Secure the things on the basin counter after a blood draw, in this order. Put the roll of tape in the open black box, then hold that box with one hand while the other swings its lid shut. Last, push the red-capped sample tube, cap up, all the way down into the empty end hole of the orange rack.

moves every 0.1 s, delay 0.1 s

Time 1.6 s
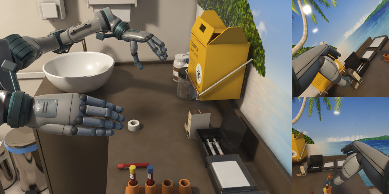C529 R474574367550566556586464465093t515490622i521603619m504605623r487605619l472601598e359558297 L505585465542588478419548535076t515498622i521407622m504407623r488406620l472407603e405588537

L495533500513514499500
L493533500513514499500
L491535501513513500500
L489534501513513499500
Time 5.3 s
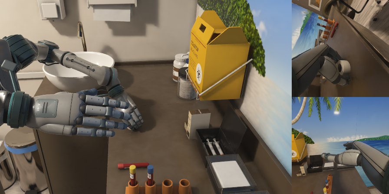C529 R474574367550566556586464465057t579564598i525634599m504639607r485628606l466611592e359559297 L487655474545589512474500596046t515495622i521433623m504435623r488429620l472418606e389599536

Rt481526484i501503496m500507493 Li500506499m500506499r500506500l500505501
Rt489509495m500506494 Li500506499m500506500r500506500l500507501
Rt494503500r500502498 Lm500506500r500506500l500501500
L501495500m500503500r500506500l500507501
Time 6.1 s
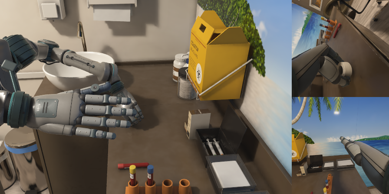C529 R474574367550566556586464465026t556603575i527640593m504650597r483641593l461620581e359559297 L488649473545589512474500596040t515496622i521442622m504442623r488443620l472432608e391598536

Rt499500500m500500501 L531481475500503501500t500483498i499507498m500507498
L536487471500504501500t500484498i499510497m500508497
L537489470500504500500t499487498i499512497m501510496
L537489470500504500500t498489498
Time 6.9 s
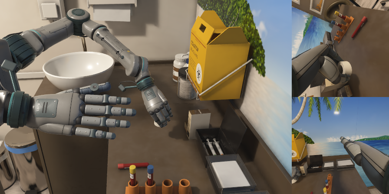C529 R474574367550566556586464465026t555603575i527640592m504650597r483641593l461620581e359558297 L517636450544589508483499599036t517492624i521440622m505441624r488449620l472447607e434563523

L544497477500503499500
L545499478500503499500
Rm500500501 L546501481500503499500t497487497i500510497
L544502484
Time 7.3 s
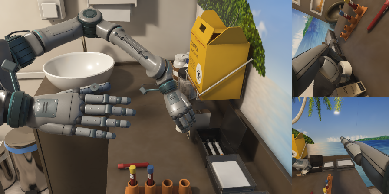C529 R474574367550566556586464465026t555603575i527640592m504649597r483641593l461620581e359558297 L536634439544589506487499599036t517492624i521440622m505441624r488449620l472447607e449562507

Rm500501500 L540503488499502498500
L532503491
L524503495500501499500
L515502498
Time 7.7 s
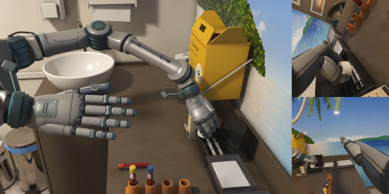C529 R474574367550566556586464465026t555603575i527640592m504650597r483641593l461620581e359558297 L553635433545589504490500600036t516492624i521440622m505441624r488449620l472447607e458570492

L507501500
hold
hold
hold
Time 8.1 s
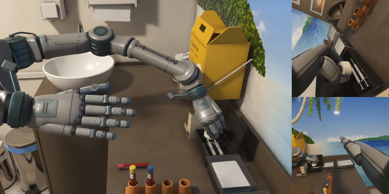C529 R474574367550566556586464465026t555603575i527640592m504650597r483641593l461620581e359559297 L557635433546589504491500600036t516492624i521440622m505441624r488449620l472447607e460572488

L503511497
L506522494
L506527495
L505524497
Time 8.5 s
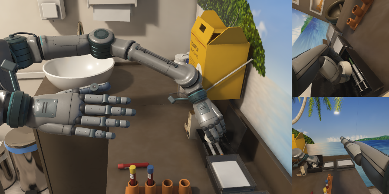C529 R474574367550566556586464465026t555603575i527640592m504650597r483641593l461620581e359559297 L559641431546589504491500600036t516492624i521440622m505441624r488449620l472447607e461577483

L503521499
L502517500
L501510500
hold
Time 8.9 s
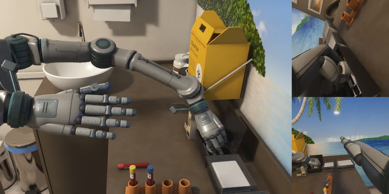C529 R474574367550566556586464465026t555603575i527640592m504650597r483641593l461620581e359559297 L560649431546589504491500600036t516492624i521440622m505441624r488449620l472447607e461582480

L500500500
Lt499487497m500511495
R501501501 Lt499491498i499507498m500508496
R505507504498498502500 L500500502t500497500i500502500m500503499
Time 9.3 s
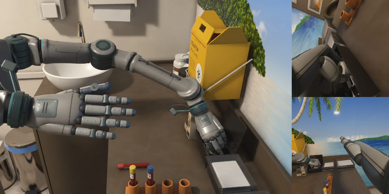C529 R474574367550566556586464465026t555603575i527640592m504650597r483641593l461620581e359559297 L560650431546589504491500600036t516492624i521440622m504441624r488449620l472447607e461582479

R511513508496496503500 L500500504t500501500i500499500m500499500r500499500l500499500
R517520513494494504500 L500500505t500503499i500497500m500497500r500496500l500497501
R520526517492493505500 L500500505t500505499i500495501m501495500r500494500l500494501
R522529519491493506500 L500500504t499509498i500477500m501476498r500473500l500474500
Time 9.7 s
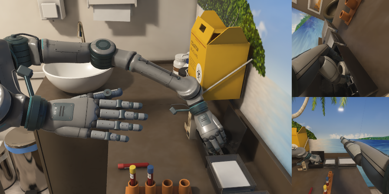C529 R479581371543572555590466473026t555603575i527640592m504650597r483641593l461620581e365553298 L560650432546589505491500600041t516494623i521437623m504439624r488446620l472445607e461582480

R522530519491493506500 L500501503t499502499i500480500m500479499r500473500l500475499
R522530520491493505500 Lt499494499i500487499m499486498r500482499l500483499
R520530520491493504500 L499500501t500488500m499496499r500491499l501491498
R520531521491493504500 Lt500490500m499500500
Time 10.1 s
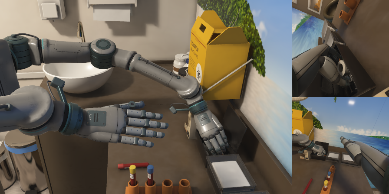C529 R490596381529583547595472490026t555603575i527640592m504650597r483641593l461620581e386543308 L560650433546589505491500600060t515493622i521418623m504418623r488420620l472419607e461582481

R519531521491494503500e538498520 L500497500l500497499
R518531521492495502500e536504520 L499488500
R518532522492494502500e535505522 L497476499500499500500
R517532523492494502500 L495466499498496499500
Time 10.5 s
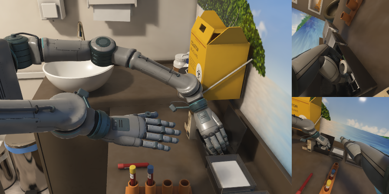C529 R498610390521590539597476502026t555603575i527640592m504650597r483641593l461620581e402543317 L559645433546589505490500600055t515488622i521418623m504418623r487417620l472417606e461578484

R516531523492495501500 L494463498495492499500e493476523
R515531524492495500500 L494469498493488498500
R514531524493495499500 L495477497492486498500
R514532523493496499500 L495481496491485498500
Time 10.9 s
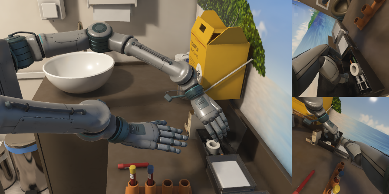C529 R504624400517594529597478513026t555603575i527640592m504650597r483641593l461620581e415547329 L557631432548588504474510596054t515487622i521418623m504418623r487417620l472416606e458568493

R513532523493496498500 L495482496491485498500
R512533525493496497500 L497483497491485498500
R511532525493496497500 L499485498491485499500
R511532525494496497500e518527524 L502486499490485499500
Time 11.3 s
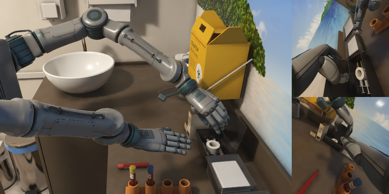C529 R509639411518596521595477521026t555603575i527640592m504650597r483641593l461620581e425556340 L555624430549587502454524586054t515487622i521418623m504418623r487417620l472416606e455554492

R511532524494497496500e515528523 L506487501490485499500
R509532524494497496500e513529524 L509489502491485499500
R508530524494497496500e511529525 L511489502491485499500
R507527521495497496500e508526523 L514491503490485500500
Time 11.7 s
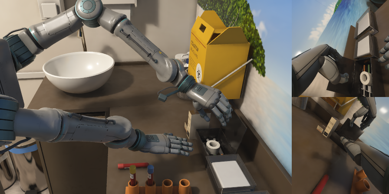C529 R514653421522597513593475528026t555603575i527640592m504650597r483641593l461620581e431568351 L559619431550587500437536569054t515487622i521418623m504418623r487417620l472416606e454543481

R506522517496498496500e505519521 L516493504490485500500
R505517513498499497500e503515516 L517495505490485500500
R503511509498499498500e502512510 L518494504490486500500
R501506504e501506505 L520496504491487500500
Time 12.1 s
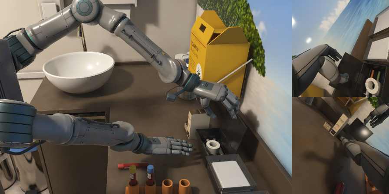C529 R516660427526596509591473532026t555603575i527640592m504650597r483641593l461620581e433575359 L566616433550587497424545546054t515487622i521418623m504418623r487417620l472416606e454542471

L521499503492489500500
L521502502495494500500
L519505502498497500500
L512504502
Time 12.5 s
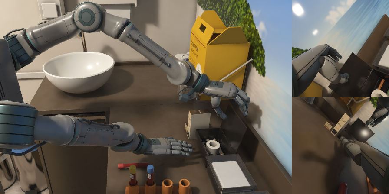C529 R516661427526596509591472532026t555603575i527640592m504650597r483641593l461620581e433575359 L574616434550587495419548535054t515487622i521418623m504418623r487417620l472416606e457547467

hold
R500499500
hold
R501501500 L500501500
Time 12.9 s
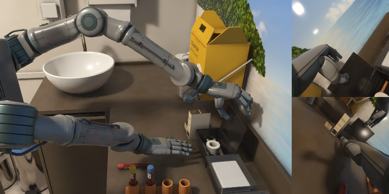C529 R516661427526596509591472532026t555603575i527640592m504650597r483641593l461620581e433575359 L576617434550587496419548534054t515487622i521418623m504418623r487417620l472416606e458550466

R508503501 L500507500
R514505502 L499514499
R516505502 L499517498
R513504502 L500517498
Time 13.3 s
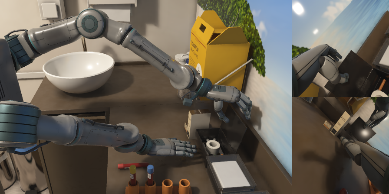C529 R520662428526596509591473532026t555603575i527640592m504650597r483641593l461620581e433577362 L576621434550587496419548534054t515487622i521418623m504418623r487417620l472416606e459551466

R510502501 L500515498
R508501500 L497512499500501500500
R505501500m500498502 L488505500500502501500
L479499503500503501500
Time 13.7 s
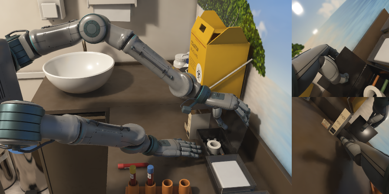C529 R524663428526596509591472532026t555603575i527640592m505650597r483641593l461620581e433579366 L574626433550587495419548535055t515487622i521418623m504418623r487417620l472416606e460555465

R501500500m500499501 L473497505500505502500
Rm500501498 L470500505499506503500
Rm500502498 L470504505499507504500
R501501500 L472509506499507504500
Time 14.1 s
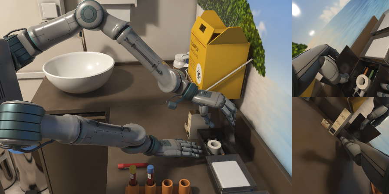C529 R525663428526596509591472532026t555603575i527640592m505648598r483641593l461620581e433580367 L563626434547588491421546540055t515487622i521418623m504418623r487417620l472416606e457547473

R501501500m500502498 L474513506499508504500
Rm499500499 L476518506498508504500
Rm499499500 L481520505498507504500
R501501500m499500499 L484522505499507504500
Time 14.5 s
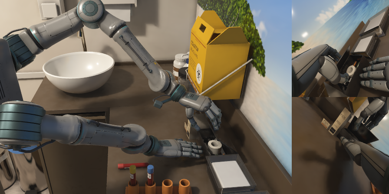C529 R525663428526596509591472532026t555603575i527640592m505650597r483641593l461620581e433580367 L551632437541590485423543548055t515487622i521418623m504418623r488417620l472416606e454547487

L489521505499506503500
Rm500501499 L493518504499504503500
Rm500501499 L496515503499503502500
L498512502499502501500
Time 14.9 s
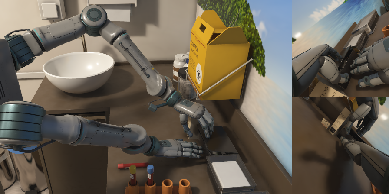C529 R525664428526596509591472532026t555603575i527640592m504650596r483641593l461620581e433581367 L547641439535592481426540554055t515487622i521418623m504418623r488417620l472416606e453559499

R501501500m500501500 L498511502499502501500
Rm500500501 L499510501
L499511501500501501500
L499513501500501502500
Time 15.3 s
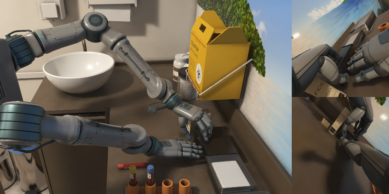C529 R525664428526596509591472532026t555603575i527640592m504650597r483641593l461620581e433581368 L547644439535591479427540555056t515487622i521417623m504417623r488417620l472416606e453564502

Rm500500499 L499513501i500502501
Rm500499500
R502502500m500500499 L500512500i499504501m500503501
Rm500499500 Li499505500
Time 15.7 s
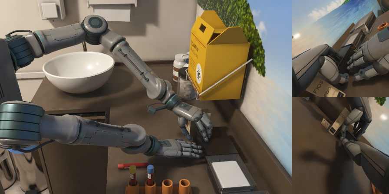C529 R525663428526596509591472532026t555603575i527640592m504649597r483641593l461620581e433581368 L546644440535591478427542555057t515487622i521415623m504416623r488417620l472416606e452567504

Rm500501500 Lm500504501
Li500505500
R503502500 Li500506500m501505500
R504503500
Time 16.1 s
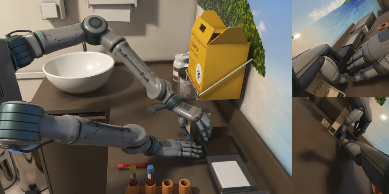C529 R525663428526596509591472532026t555603575i527640592m504650597r483641593l461620581e433581368 L547644439536591478427542554056t515487622i521416623m504416623r488417620l472416606e452567504

hold
Li500506500
R502502500 Lm500505501
Rm500501499
R499500499m500501498 L499509500t500492500i500510500m500510500r500508500l500502501
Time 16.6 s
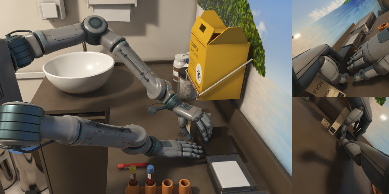C529 R525664428527596509591472532026t555603575i527640592m504650597r483641593l461620581e433582368 L547644439536591478427542554055t515487622i521417623m504417623r488417620l472416606e452567504

R490494497500501501500 L497498500t500497500i500502500m500501500r500505500l500504501
R482486492501503501500 L493488500503502503500t500493499i499504500m500503499r500504500l500504501
R476477482502507500500 L484481499505506502500t501490498i499506500m500504499r500501500l500503501
R475470473503510500500e494469462 L475481497507510500500t501487497i500507500m500504499
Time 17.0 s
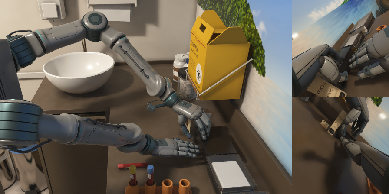C529 R520660426526596509592472528027t555603575i527640592m504651596r483641593l461620581e433577363 L545641439533592479428539557046t515481622i521420623m504419623r488422620l472420607e451563504

R477467469504511500500e491470463 L470491496509513500500t501490498i500506500m500504500r500502500l500502500
R478466468503511499500e487468465 L469502495510515500500t499504502i500504500m500504501r500504500l500505501
R478463472501506498500e484467468 L469506494510515500500t499506502i500502500m500504500r500504500
R477460477500502497500 L467505493509515500500i500502500m500499500
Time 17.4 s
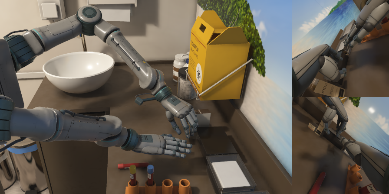C529 R509643411531595509594468513027t555603575i527640592m504651596r483641593l461620581e427560343 L530639438530595487443529577034t515476622i521428623m504425623r488426620l472425608e445559511

R475457480500500496500 L464504490509515501500i500501500m500503500
R474458481500498496500 L462503487509515501500
R475459481499498496500 L461503483509514500500
R475458481499498496500e469474474 L459503481509515500500
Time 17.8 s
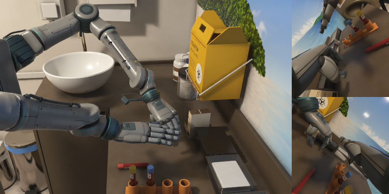C529 R499627404537593509592462514027t555603575i527640592m504651596r483641593l461620581e420549334 L516640433528596492460519590034t515477622i521429623m504427623r488427620l472426608e443557513

R475458482499498496500e466478473 L457502479509515500500
R475459482499499496500 L457502478509514500500
R477463483500499496500 L461501479508512500500
R481469486500499497500 L467501482506510501500
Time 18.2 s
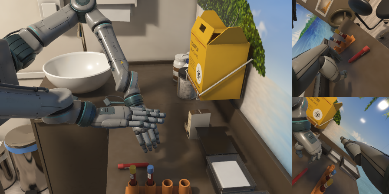C529 R488607396544589509588455517027t555603575i527640592m504651596r483641593l461620581e401537321 L496641423528596500482505598034t515477622i521429623m504428623r488427620l472426608e444543504

R487478490499499498500 L476501486505508501500
R492485494499499498500 L485502492503506501500
R497493497 L493501497
L498501499
